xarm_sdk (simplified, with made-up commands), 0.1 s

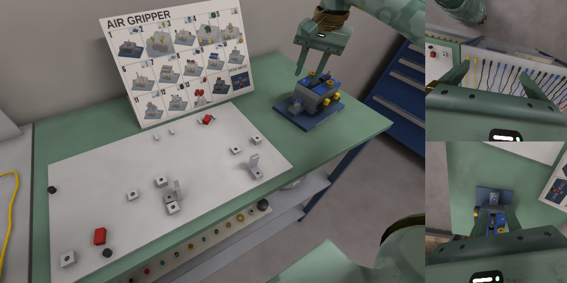R 480 -502 1018, 2 0 -100, 89 46 2, 37. L 268 411 1123, 0 0 -100, 0 100 0, 110. Base. Head -29 49. Camera 156 -38 1318, 58 -32 -75, -48 -88 0
right.set_servo_cartesian([479.7, -502.0, 1018.2, 179.0, 0.3, 117.7])
right.set_gripper_position(283)
left.set_servo_cartesian([268.3, 410.6, 1122.8, 179.8, 0.1, -180.0])
left.set_gripper_position(850)
base.move(0.0, 0.0, 0.0)
head.move(-28.5, 48.7)

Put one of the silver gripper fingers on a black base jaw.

right.set_servo_cartesian([463.1, -464.4, 1010.8, 179.3, -0.1, 127.7])
left.set_servo_cartesian([268.1, 410.6, 1122.9, 179.8, 0.1, -180.0])
